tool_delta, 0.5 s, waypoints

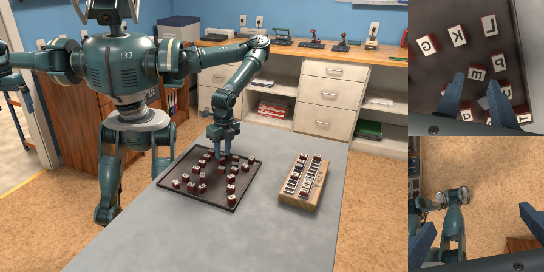R -660 412 916, 0 100 0, -100 0 9, 110. L 62 575 873, 0 100 1, 84 -1 54, 32. Base. Camera 1488, 0 50 87, 100 1 0

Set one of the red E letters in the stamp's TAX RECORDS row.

R500499499 L501499522500500500500 B499500500
